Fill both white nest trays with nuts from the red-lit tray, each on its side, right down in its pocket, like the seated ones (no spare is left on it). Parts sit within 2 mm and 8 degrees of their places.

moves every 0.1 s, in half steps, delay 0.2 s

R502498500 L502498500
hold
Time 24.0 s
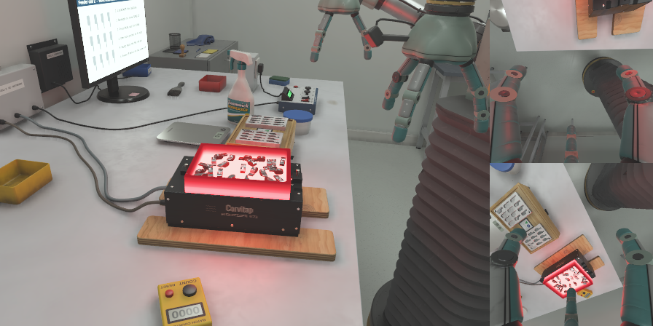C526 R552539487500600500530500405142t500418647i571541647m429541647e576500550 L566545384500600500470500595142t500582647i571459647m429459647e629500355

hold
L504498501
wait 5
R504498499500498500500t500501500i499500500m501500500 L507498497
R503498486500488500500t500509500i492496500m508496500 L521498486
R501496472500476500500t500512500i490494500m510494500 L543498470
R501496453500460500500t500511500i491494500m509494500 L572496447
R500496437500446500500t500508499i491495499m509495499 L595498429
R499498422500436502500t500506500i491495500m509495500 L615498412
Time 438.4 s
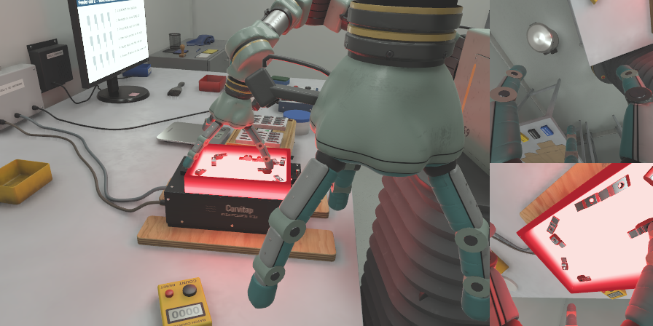C526 R486588437475597502540513409142t500391627i595555629m407554631e539511491 L521545304500600500504500600142t500582647i571459647m429459647e576507265

R512420500499492494500
R522400500499484485500
R543394500496468471500
R564404498490450457500
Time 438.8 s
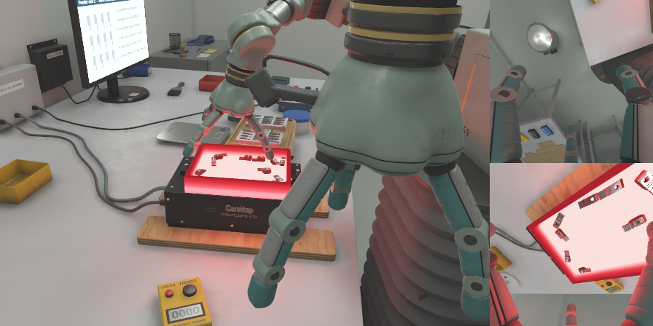C526 R486581437475597502542513410142t500391627i595555629m407554631e541506492 L521545304500600500505500600142t500582647i571459647m429459647e576507265

R580452495482436448500
R585504494476432444500
R570552495478442455500
R549576497482458468500
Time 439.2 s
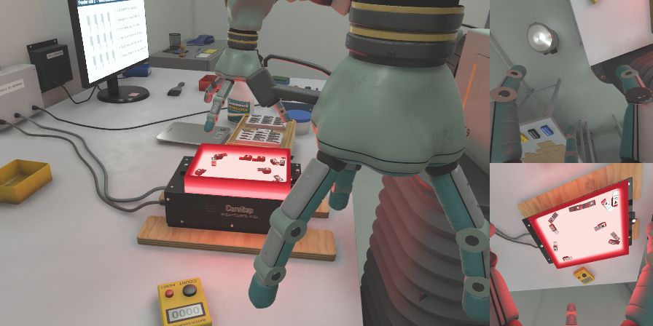C526 R495566436495600494562499422142t500391627i595555629m407554631e544500493 L521545304500600500504500600142t500582647i571459647m429459647e576507265

R531576500489476482500
R518564501
R510542502
R506526501
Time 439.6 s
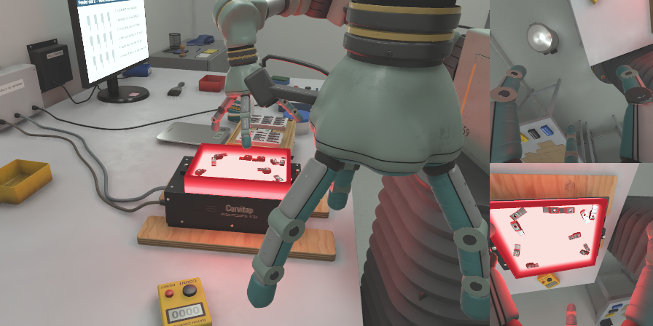C526 R505576435519597486578476443142t500391627i595555629m407554631e542508495 L521545304500600500505500600142t500582647i571459647m429459647e576507265

hold
hold
hold
hold
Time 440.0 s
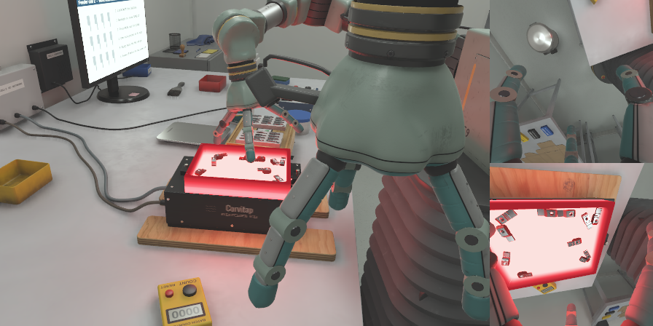C526 R506582435521597485579475444142t500391627i595555629m407554631e541512495 L521545304500600500504500600142t500582647i571459647m429459647e576507265

hold
R506516503
R506534503
R506540503
R504532503
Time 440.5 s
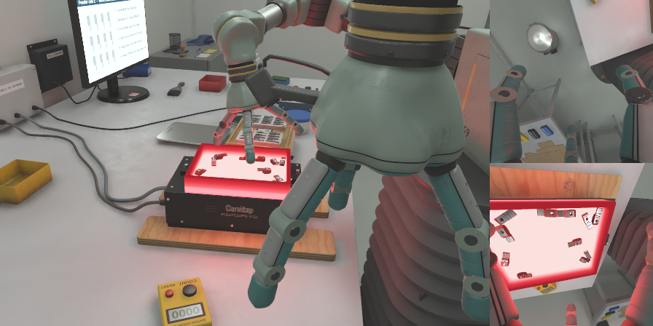C526 R506583435521597485579475444142t500391627i595555629m407554631e541512495 L521545304500600500504500600142t500582647i571459647m429459647e576507265

R504520503
R502512502
R502506502
Ri501501499
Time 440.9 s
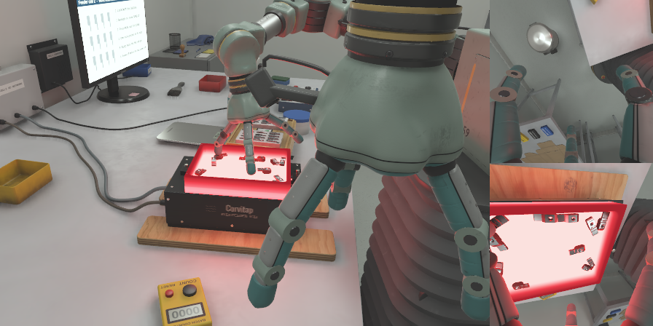C526 R507589435521597485579474444142t500391627i595555629m407554631e540516496 L521545304500600500504500600142t500582647i571459647m429459647e576507265

R504502501
R509502498
R518502491
R527500487
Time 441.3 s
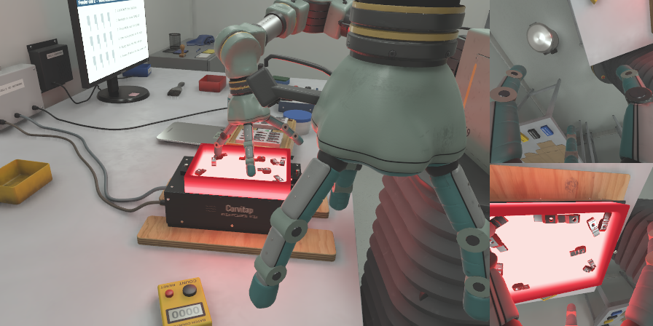C526 R507589435520597486579476444142t500391627i596555628m407554631e540516496 L521545304500600500504500600142t500582647i571459647m429459647e576507265

R534500482
R536500481
R535500478
R535500478
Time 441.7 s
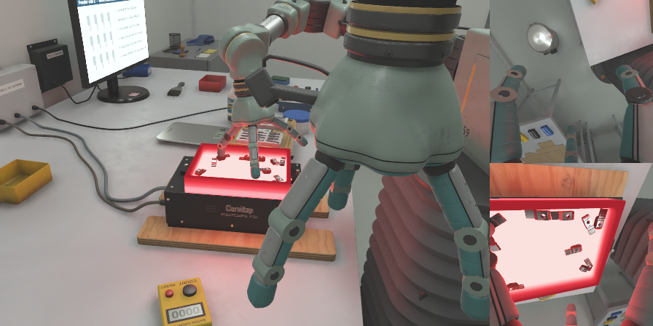C526 R509590433520597486579476444142t500391627i596556628m407554631e540516496 L521545304500600500505500600142t500582647i571459647m429459647e576507265

R535500478
R534500480
R527500487
R518498493
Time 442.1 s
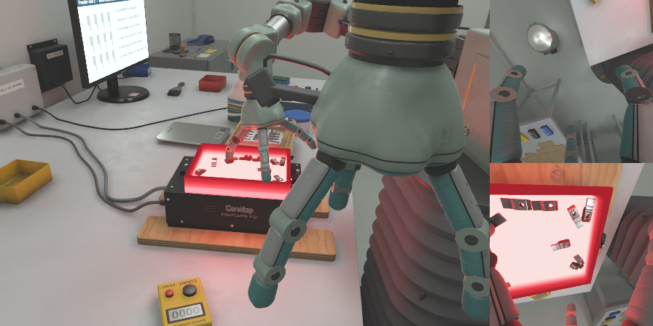C526 R514589429520597486579476444142t500391627i596556628m407554631e540516496 L521545304500600500504500600142t500582647i571459647m429459647e576507265

R509492498
R504480501
R502462500
R500444502500504500500
